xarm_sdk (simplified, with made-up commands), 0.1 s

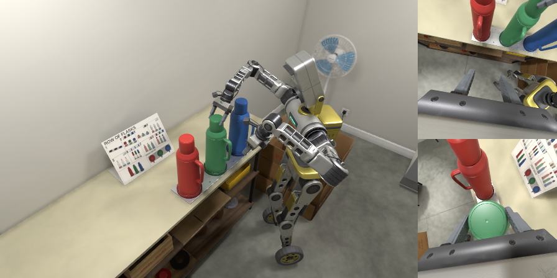R 505 -130 1175, 46 32 -83, 58 -82 0, 77. L 405 244 1279, 26 -32 -91, -77 -64 1, 55. Base. Camera 688 1135 2106, -9 -76 -64, -99 11 0
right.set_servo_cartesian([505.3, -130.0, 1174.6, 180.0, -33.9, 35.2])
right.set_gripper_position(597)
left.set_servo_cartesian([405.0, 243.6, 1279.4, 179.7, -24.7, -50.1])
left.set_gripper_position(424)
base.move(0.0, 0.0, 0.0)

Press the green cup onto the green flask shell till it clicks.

right.set_servo_cartesian([505.2, -130.7, 1168.7, 179.9, -33.2, 34.2])
right.set_gripper_position(806)
left.set_servo_cartesian([405.6, 243.8, 1279.5, 179.6, -24.7, -50.1])
base.move(0.0, 0.1, 0.0)
